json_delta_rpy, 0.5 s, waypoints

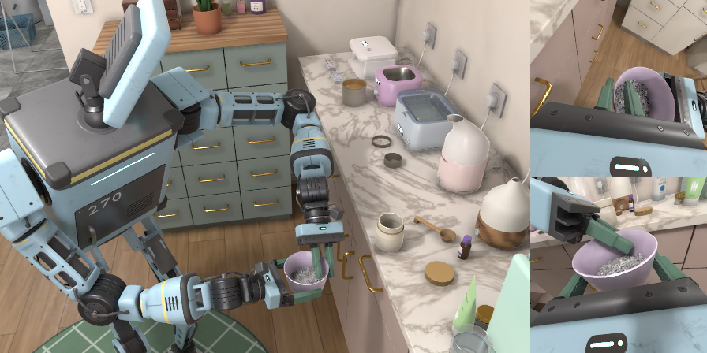R 554 220 858, 43 89 -14, 90 -43 1, 100. L 586 247 875, 59 -49 -64, -51 -84 18, 20. Camera 1103 -377 1792, -60 53 -60, 69 72 -6

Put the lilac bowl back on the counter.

{"right": {"position": {"x": -0.2, "y": 0.1, "z": 0.8}, "rotation": {"roll": 0.4, "pitch": -0.2, "yaw": 0.9}, "grip": 0.86}, "left": {"position": {"x": 0.4, "y": -0.1, "z": 0.7}, "rotation": {"roll": -0.3, "pitch": 0.2, "yaw": 0.1}, "grip": 0.08}}
